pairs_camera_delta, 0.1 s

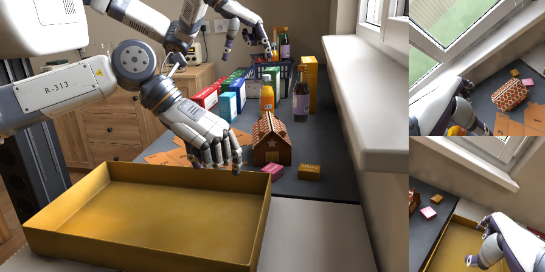R 20 54 543, 19 85 50, 87 10 -49, 42, tips 15 8 124, 15 86 126, 6 44 74, -10 40 66, -22 39 60. L 113 -213 785, 9 92 38, -97 -1 25, 72, tips 15 12 123, 15 -105 124, 6 -44 74, -10 -40 67, -21 -39 59. Base. Camera 369, -9 -92 -38

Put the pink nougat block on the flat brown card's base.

R: position x=+38 y=-14 z=+37 rotation rx=+1.9 ry=+3.2 rz=+0.2 grip=+1 thumb thumb_x=+0 thumb_y=-1 thumb_z=+0 index index_x=+0 index_y=+0 index_z=+0 middle middle_x=+0 middle_y=+0 middle_z=+0 ring ring_x=+0 ring_y=+0 ring_z=+0 little little_x=+0 little_y=+0 little_z=+0 | L: position x=+14 y=-8 z=+8 rotation rx=+0.0 ry=+0.1 rz=-0.2 grip=-1 thumb thumb_x=+0 thumb_y=+0 thumb_z=+0 index index_x=+0 index_y=+0 index_z=+1 middle middle_x=+0 middle_y=+0 middle_z=+0 ring ring_x=+0 ring_y=+0 ring_z=+0 little little_x=+0 little_y=+0 little_z=+0 | base forward=+0 left=+0 turn_left=+0.0
